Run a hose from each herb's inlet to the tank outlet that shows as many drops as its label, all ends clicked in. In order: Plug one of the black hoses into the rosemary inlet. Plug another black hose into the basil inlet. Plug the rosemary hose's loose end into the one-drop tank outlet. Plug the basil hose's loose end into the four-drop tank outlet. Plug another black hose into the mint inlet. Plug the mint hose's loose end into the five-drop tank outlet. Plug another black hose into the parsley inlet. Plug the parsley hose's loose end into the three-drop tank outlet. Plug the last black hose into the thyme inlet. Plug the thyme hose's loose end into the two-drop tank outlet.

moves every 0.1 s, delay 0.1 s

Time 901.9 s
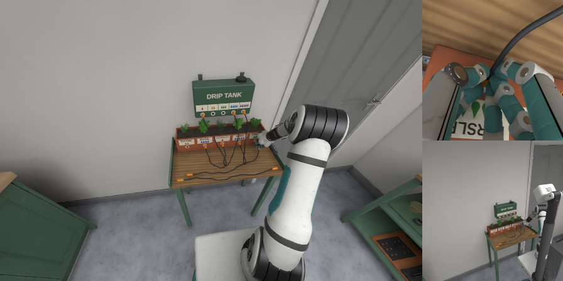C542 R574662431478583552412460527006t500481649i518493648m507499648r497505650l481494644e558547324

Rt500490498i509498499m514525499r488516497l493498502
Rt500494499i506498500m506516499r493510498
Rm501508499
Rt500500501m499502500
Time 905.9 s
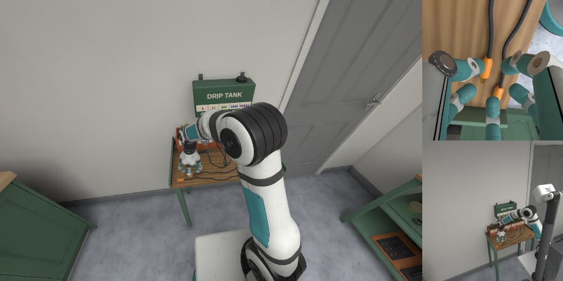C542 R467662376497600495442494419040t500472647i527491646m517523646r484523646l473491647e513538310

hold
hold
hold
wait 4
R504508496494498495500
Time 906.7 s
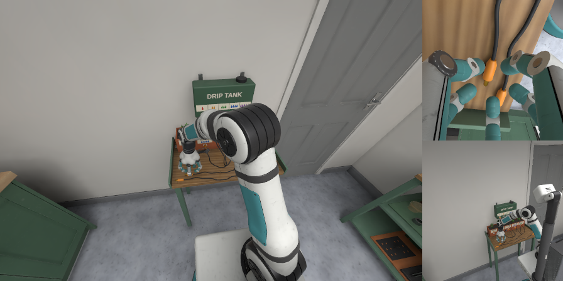C542 R467662377497600495442494418040t500472647i527491646m517523646r484523646l473491647e513539311

R506516494489497490500
R503518496490498491500
R501514498493499494500
R501509499
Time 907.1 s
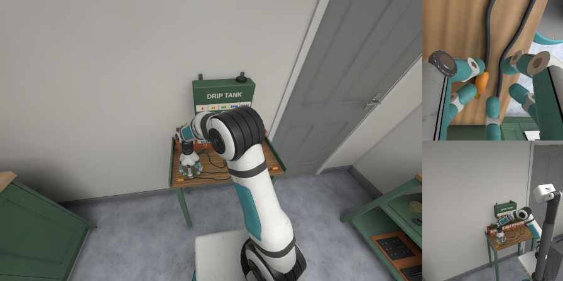C542 R469668375509598481444489418040t500472647i527491646m517523646r484523646l473491647e507546319

R501506500
R501503505500507500500
R500500511500514500500
R501499513500517501500
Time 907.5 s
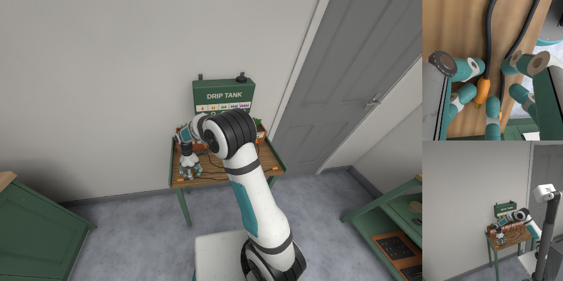C542 R468671377509597479438489422040t500472647i527491646m517523646r484523646l473491647e506548322

R502499512501517501500
R502501506506511503500
R502503500511504506500t500503500i499500500m499499500r500499500l502500500
R502504496512501506500t500506500i496501500m497496500r502496500l505501500
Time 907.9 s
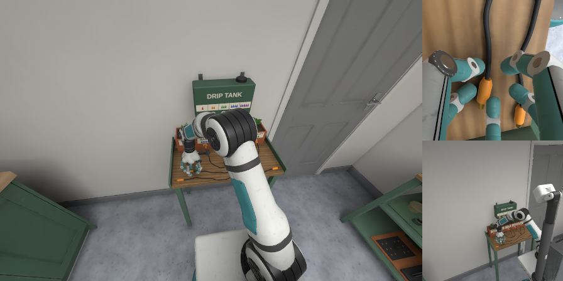C542 R468671381501599484424490435040t500472647i527491646m517523646r485523646l473491647e509546320

R502504497510501505500
R501503498506500503500t500506500i496502500m497496500l505502500
R501503498t500505500i496502500m497496500r502496500l500501500
R500503498t500505500i496502500m497496500r502495500
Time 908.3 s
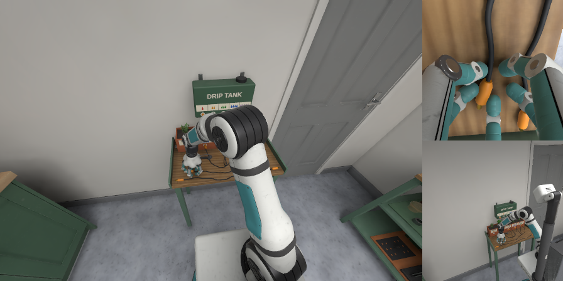C542 R468673381495600496424494435030t500479647i523492646m514519647r486521647l477492647e511543317

R500504497t500505500i496501501m497496500
Rt500505500i496501500m497496500r502494500
Rt500505500i495501500m497496500r503494499
Rt500505500i494502500m497496500r503493499
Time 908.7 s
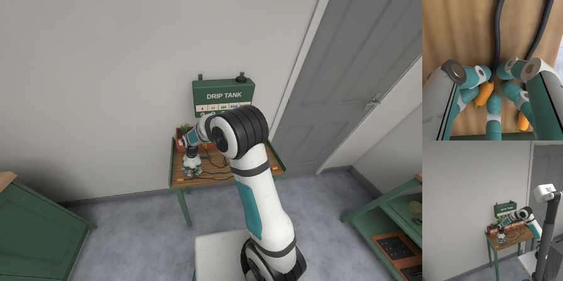C542 R468673381495600497424494435021t500484647i519494647m510515647r488519648l476492647e510543317

Rt500506500m497495500r504493499
Rt500506499i493502499m497495499r503493498
Rt500502499i492502499m497495500r504492499
Ri497500498m497495499r504491498
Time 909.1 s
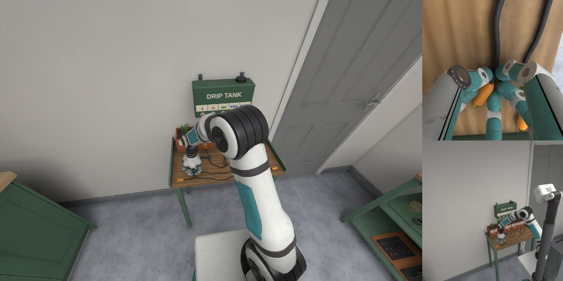C542 R468673381496600496424494435014t500487648i518495648m507510647r491517649l476492647e510543317

R500505498m497496500r504491498
Rm496495502r505490497
Rm496495502r505489499
R502502499m498499500r505489500
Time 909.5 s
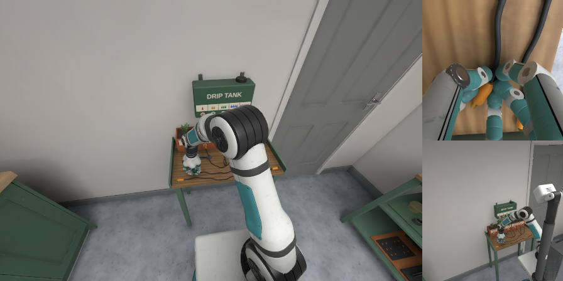C542 R468673381495600496424494435009t500485648i518495648m505506649r493514649l476491647e510543317

R502499499m500501497r506488498
R502496498r506488496
R502492498t500505497i496501498m496497498r505489494l504503498
R501487499t500509496i492502496m493493497r507485492l508504496
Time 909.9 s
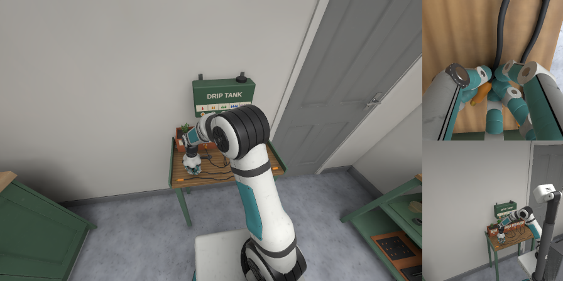C542 R468671380495600496424493435007t500484648i517495647m505504647r495512652l476491647e512542316

R501487499t500510495i491503495m492492497r508484491l509504496
R501492499
Rt500509495i495502497m494495496r507486492l506504497
hold
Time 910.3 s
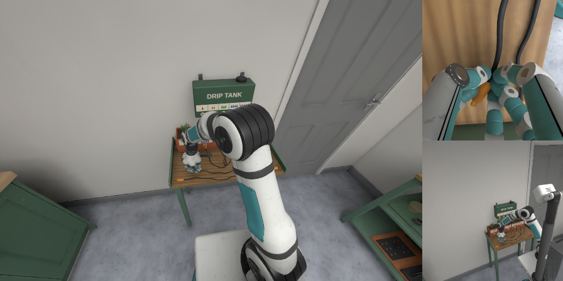C542 R468668380495600496424494435005t500484649i514495646m504501648r496510652l478490646e512541314

Rm494496496
R501497499500501500500
R504489496500503500500t500509496
R508479492501505500500
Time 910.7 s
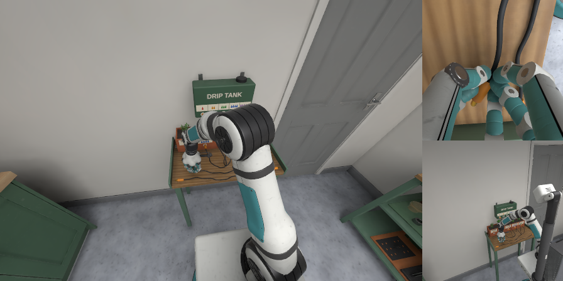C542 R469667380495600496424494436005t500484648i514495646m504502648r496510651l478490646e513540313

R513466488501507500500
R516457485501510500500
R517454484501511500500i494502497m493495496l506505497
R517454485501511501500t500510495i493502497m493494496r507485492l507505497
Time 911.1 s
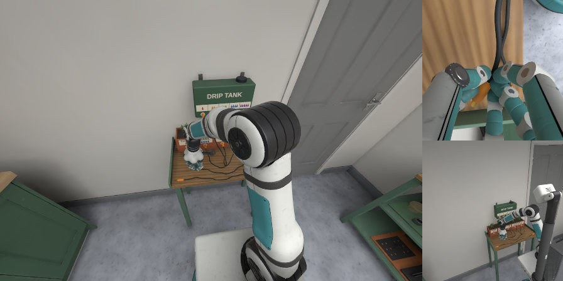C542 R475649374495600499415495448005t500484649i514495646m504502648r496511651l478490646e522532300

R517453487501511501500t500511494i492503496m492493495r508484491l508505496
R518453487501511500500
R518453488501511500500
R518453489501510500500
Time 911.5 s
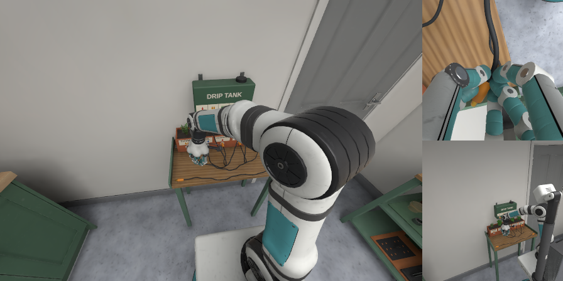C542 R482628368493600502407495463005t500483649i514495646m504501648r496510651l478490646e531527284

R519453492501510500500
R520453494501511500500
R521453497501511500500
R523455501501511500500
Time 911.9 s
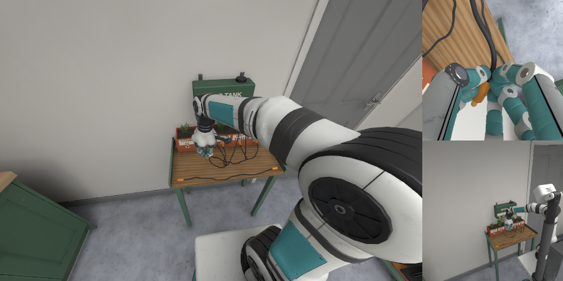C542 R489610366493600505403495476005t500483649i514495646m504501648r496510651l478490646e537526272

R529461509501511500500
R534469517501511500500
R536482525501511500500
R536495531501511500500
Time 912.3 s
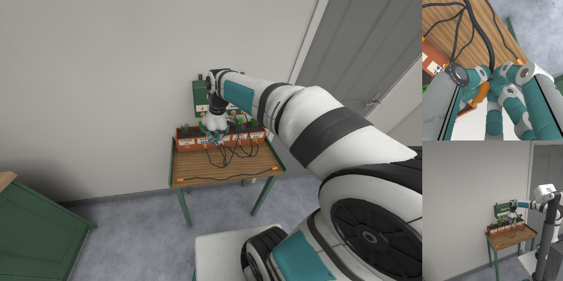C542 R502594371494600508400494493005t500483649i514495646m504501648r496510651l478490646e538526271

R531506537502511500500
R525511542502511500500
R517513545502511500500
R510514548502511500500
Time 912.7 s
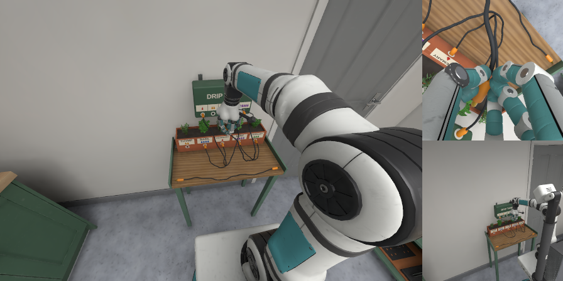C542 R516597391495599511401494512005t500483649i514495646m504501648r496510651l478490646e535527284

R505514548502511500500
R502513547502510500500
R499512543502510500500
R497511538502509500500
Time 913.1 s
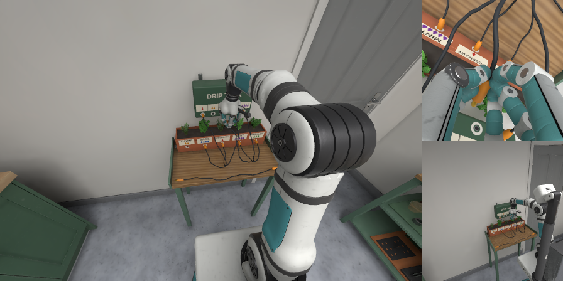C542 R517603410497599513404493526005t500483649i514495646m504501648r496510651l478490646e533532303

R497508529502507500500
R498505520502505500500t500511495i494503496m493495495r507485492l507505497
R500502510t500510495i495503497m493496496r506486493l506505497
Rm494496496r506487493
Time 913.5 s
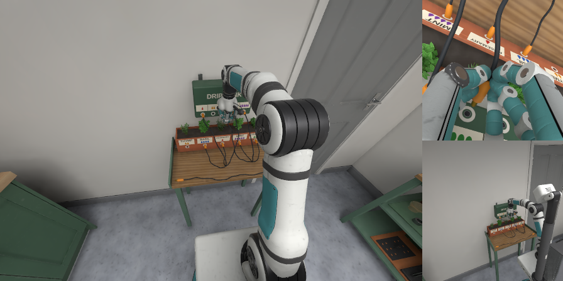C542 R516607421498599515407493535005t500483649i514495646m504501648r496510651l478490646e531536311

Rl505504498
hold
hold
R499500506501499500500
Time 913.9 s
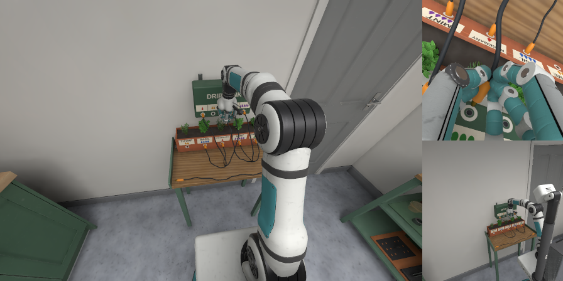C542 R516607422498599515407493535005t500484648i514495646m504502648r496511651l478490646e531536311

R498500513
R498500512
R500499508
R500498505
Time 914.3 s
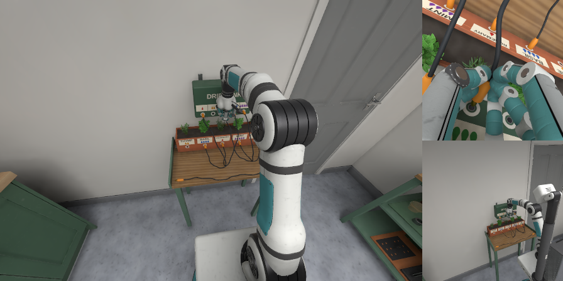C542 R515607426498599516406493534005t500484648i514495646m504502648r496511651l478490646e531538316

R501497504501499501500
R501497503504499501500
R501496501507500501500
Ri494502497m493495496r507485492l506505497
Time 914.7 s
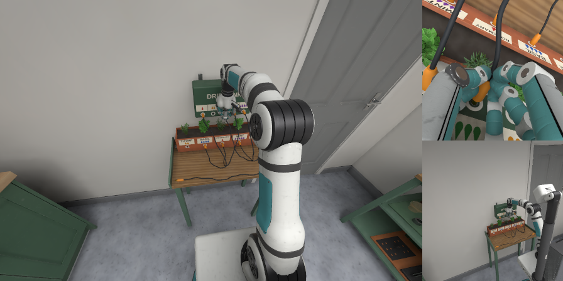C542 R515606428497598521406490533005t500484648i514495646m504502648r496511651l479490646e531537314

Rt500510495i493503497m493494496l506505497
R501499501501500500500t500511495i492503496m492493495r508484491l508505496
Rt500511494
hold
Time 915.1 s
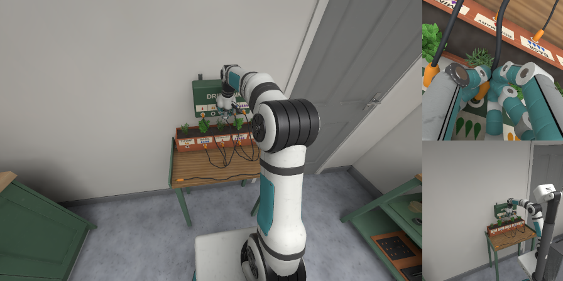C542 R515606429497597523406490533005t500483649i513495646m504501648r496510651l479490646e531537314

R500498500502500501500t500511495i494503497m493495496r507485493l506505497
R500498501508500501500
R501498503515500502500
R500498504518500503500
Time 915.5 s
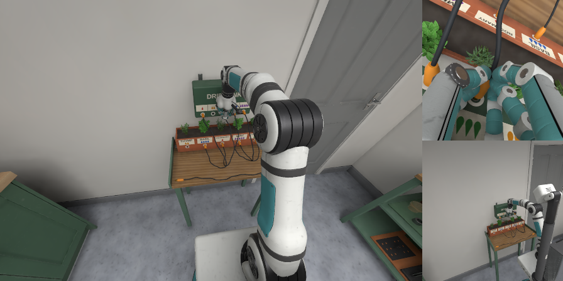C542 R514606429496595530406486532004t500484648i514495646m504501649r496510652l481490646e532534309

R500499506518500503500i493503496m492494495
R499499509515500502500m492495496
R498500511511500502500
R498501512506500501500i492505495m492496496r509488492
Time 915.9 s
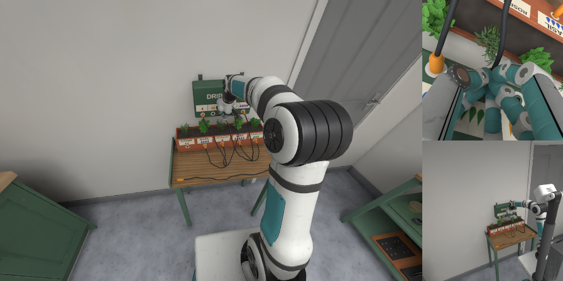C542 R514604432493586551407476528001t500486648i514493647m504498648r496506651l485495643e533531302

R498502513i492505496m493497497r508489493
R498502513m492498497
R498503513i488506494m490498496
Rt500512494i486507493m489497496r508489493l502501499
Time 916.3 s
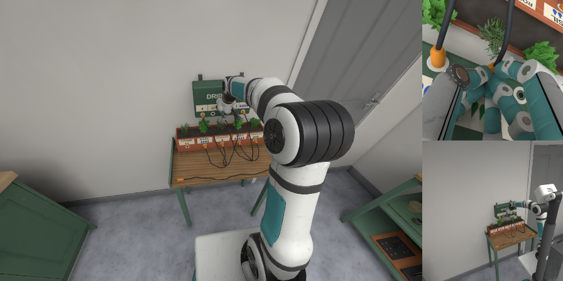C542 R514604434493585552407476528003t500484649i520492649m506495647r497504649l485495643e532532304

R499504510t500511495i486507493m491500497r507491495l500501500
hold
hold
hold
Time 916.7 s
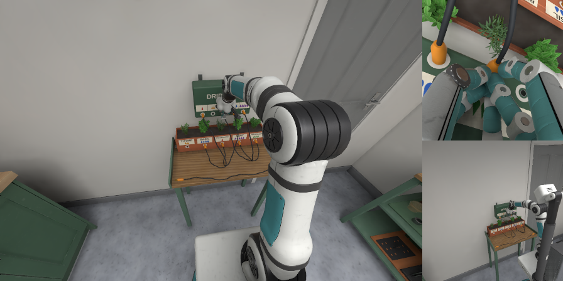C542 R514603435493585553407475528002t500484649i518497647m504494646r497503649l487494643e532532303

R500501500i489500495m493501499r507492495
R501497497501500501500t500505496i494499497m498508502r502499498l495501502
R502495495502503503500t500496497i502496499m509518503r494511499l491499503
R502494494503506505500t500491498i506495500m510519500r488519500l490498504
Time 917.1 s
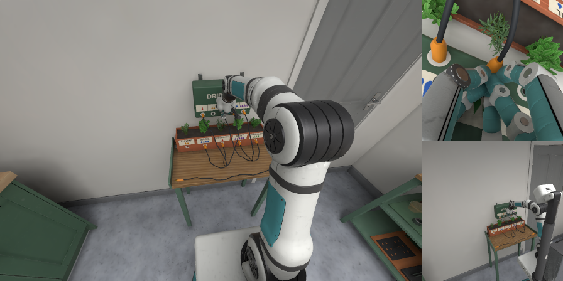C542 R514603434493584554408474528002t500484648i518497647m503495646r496504650l485494643e533531300

R503496492505509508500i506496500m512522500r490515496
R504500489507511510500m509518500
R505503487508511511500i502499500r495506498
R505507487508511511500
